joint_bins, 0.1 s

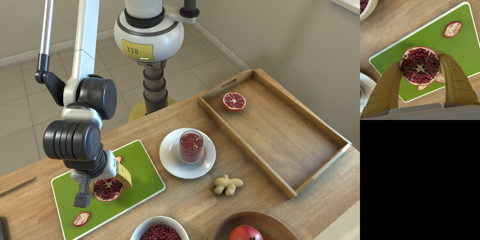R joints -12 66 122 0 90 -16, 748 154 60, 0 1 -100, 46 -89 -1, 78. Torso joints 258. Camera 885 376 648, -57 -13 -81, -26 97 3

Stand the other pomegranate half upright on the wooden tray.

125 118 126 128 128 124 172 128
